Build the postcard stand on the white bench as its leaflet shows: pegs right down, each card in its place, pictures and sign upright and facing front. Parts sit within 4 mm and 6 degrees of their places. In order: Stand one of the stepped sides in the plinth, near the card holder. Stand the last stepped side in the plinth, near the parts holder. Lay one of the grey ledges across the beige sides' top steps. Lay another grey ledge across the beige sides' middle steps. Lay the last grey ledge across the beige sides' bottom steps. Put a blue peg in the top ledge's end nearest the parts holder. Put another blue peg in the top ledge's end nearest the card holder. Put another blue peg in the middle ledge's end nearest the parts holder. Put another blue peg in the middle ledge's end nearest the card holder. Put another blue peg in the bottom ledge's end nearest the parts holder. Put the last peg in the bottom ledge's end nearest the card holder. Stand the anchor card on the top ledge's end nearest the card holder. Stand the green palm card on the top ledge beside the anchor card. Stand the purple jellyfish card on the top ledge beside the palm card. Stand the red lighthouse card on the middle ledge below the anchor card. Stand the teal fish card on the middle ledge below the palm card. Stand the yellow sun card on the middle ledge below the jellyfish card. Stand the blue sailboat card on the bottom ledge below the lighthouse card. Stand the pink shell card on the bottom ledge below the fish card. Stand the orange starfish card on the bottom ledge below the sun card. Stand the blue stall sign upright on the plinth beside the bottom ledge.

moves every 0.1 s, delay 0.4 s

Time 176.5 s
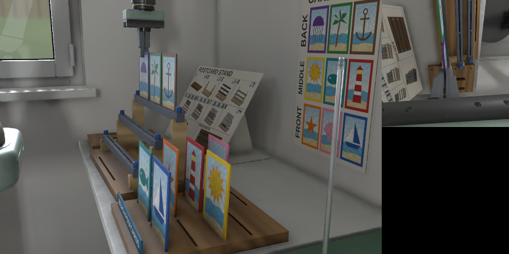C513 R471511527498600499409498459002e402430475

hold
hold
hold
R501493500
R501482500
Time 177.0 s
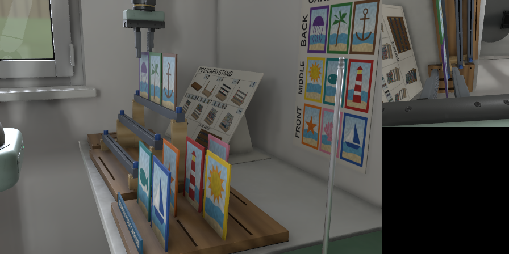C513 R471511527498600499409498459035e402430475

R503476492
R507476481
R512480469500501500500
R515485459
R517490453
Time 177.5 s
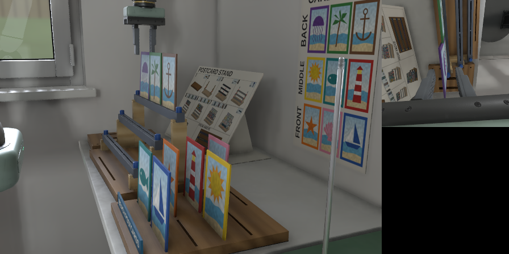C513 R471506526498600499409498459035e401429474

R518494452
R518497452500501500500
R517500451
R518504451500501499500
R518507452
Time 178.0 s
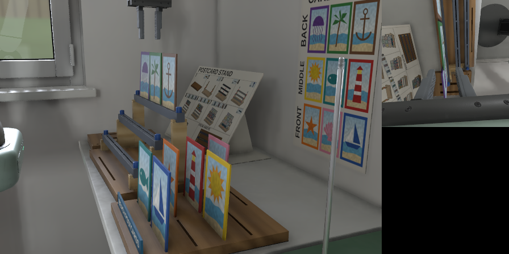C513 R479497506498600500408498460035e399428468

R517509453e511503489
R517512453
R517515453499501500500
R517518455
R516522456500501499500
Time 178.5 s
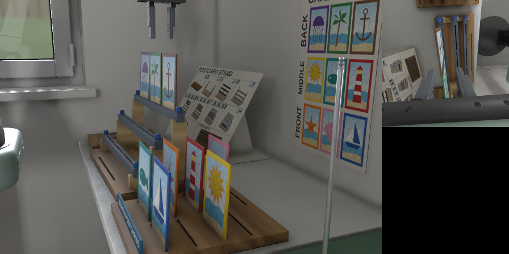C513 R489499479499600500408499461035e402429463

R515525457
R514529461500501499500
R514533464
R512537468
R511541472500501500500
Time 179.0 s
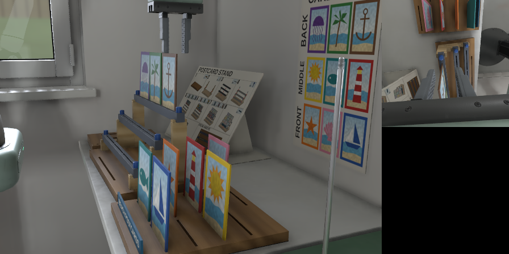C513 R499509454499600500407499462035e412432458

R508544478
R505545484499501499500
R503539492
R502530497e511508493
R500519499
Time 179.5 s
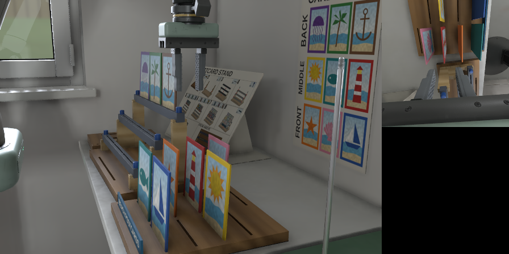C513 R506529436499600501407499464035e425439452

hold
hold
hold
R500502500
R500509500
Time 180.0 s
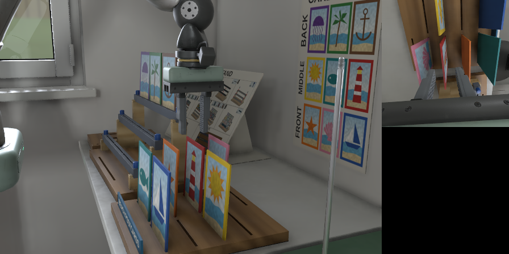C513 R507546432500600500407500464035e430443449

R500516499
R500518499
R500515500
R500509500
R500503500
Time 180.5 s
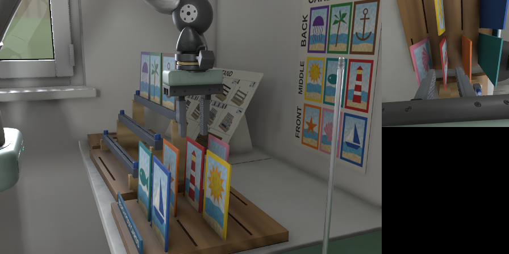C513 R507548432500600500407500464035e431444449

hold
hold
R500500500501500500465
hold
hold
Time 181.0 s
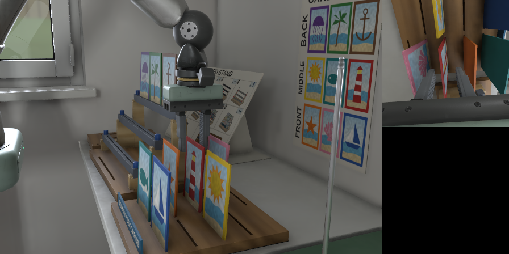C513 R507554432500600500407500464035e433445449

hold
R501498500
R501489500
R500477501
R499465503499500499500
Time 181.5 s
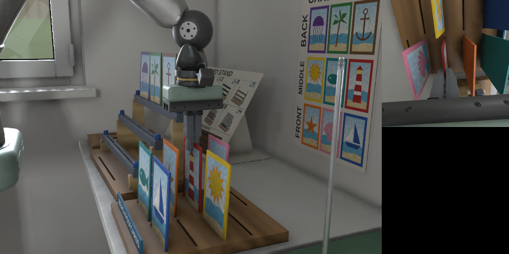C513 R507554432500600500407500464002e433445448

R496458505
R492455510499499500500
R489456514498499500500
R486459520498499500500
R483462525498498500500
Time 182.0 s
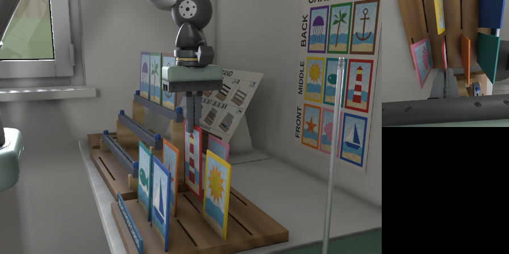C513 R506539433501600499407500464002e426440451

R480467530
R479472534498499500500
R478479537498499500500
R477485540498499500500
R477494541498499500500
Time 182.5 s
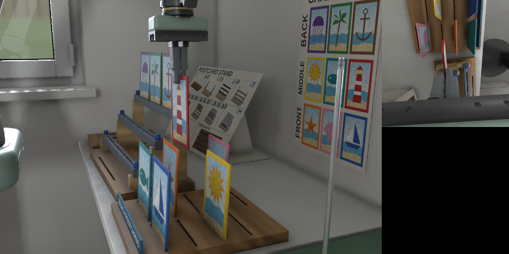C513 R497518445501600496408500462002e411432457

R477502541
R479510537499499501500
R482515530
R489518518
R495517508500500500500
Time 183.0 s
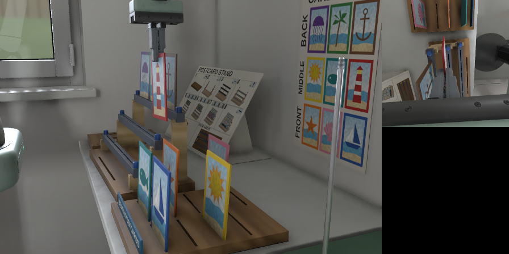C513 R484511467502600492408499460002e397427463

R498510503
hold
R500500499
hold
hold
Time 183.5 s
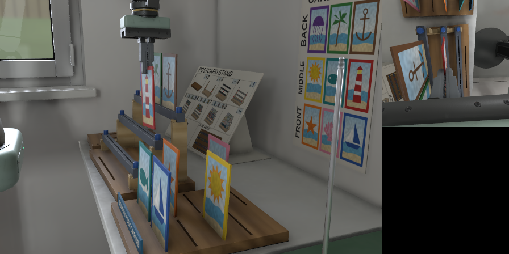C513 R479519476501600491409498460002e396427464

hold
R500501500
R500503500
R500505500
R500506500
R500505501
R499503502
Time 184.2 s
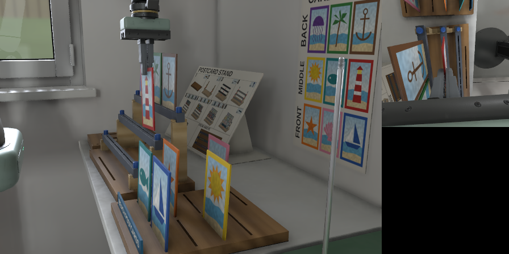C513 R479520476502600491409498460002e396427464

R499502502501500500500
R500503500502500500500
R501504497502500501500
R502504497503500501500
R502504497503500501500
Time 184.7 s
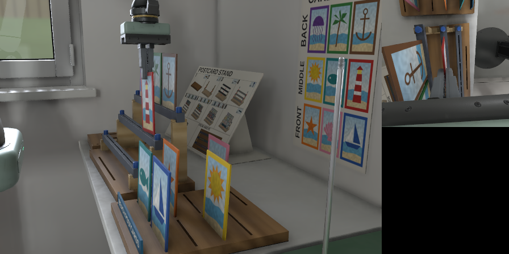C513 R479522476501600491409498460002e397427464

R502503497502500501500
R502503497502500501500
R502504497502500501500
R501504497502500501500
R501503498502500500500
